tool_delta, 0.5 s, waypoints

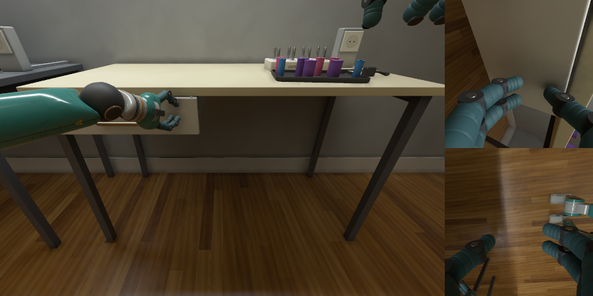R 177 -27 235, 1 100 -1, 0 -1 -100, 55, tips 0 -37 145, 12 35 146, -12 35 147. L -148 206 551, 32 43 84, 14 -90 41, 24, tips 0 38 145, 12 -4 147, -12 -4 146. Base. Head 0 30. Camera 928, 0 50 87, 100 0 0

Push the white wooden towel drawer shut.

R500499500501500500501t500500500i500500500m500501500 L506503512502500499491t500491501i500499500m500500500 B500500500 E500500
